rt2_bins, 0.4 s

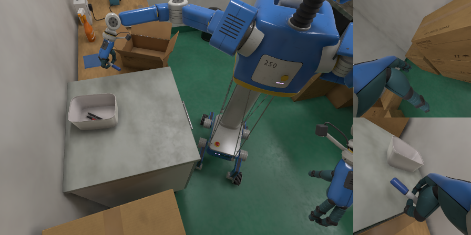R 172 -788 998, 0 -1 -100, 96 -28 0, 5, tips 18 32 107, 19 60 108, 7 45 65. L 603 100 1208, 0 0 -100, -100 0 0, 96, tips 15 12 123, 21 -106 124, 4 -106 125. Base. Camera 795 -248 1731, -50 -12 -86, -30 95 4

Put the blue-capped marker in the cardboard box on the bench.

0 58 163 141 128 127 198 253 128 128 128 128 128 128 128 128 128 128 128 128 128 128 128 0 128 128 128 128 128 128 128 128 128 128 128 128
